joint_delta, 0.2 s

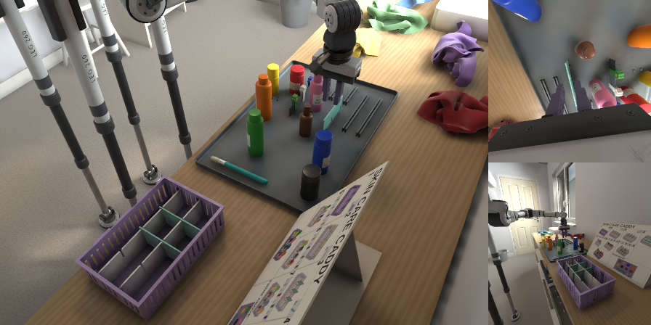R joints -61 97 93 100 83 85 52, 747 103 890, 0 0 -100, -100 0 0, 20. Torso joints 615. Base. Camera 1036 -719 1554, -40 56 -73, 84 54 -5

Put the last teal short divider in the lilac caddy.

R501488513493511490510500
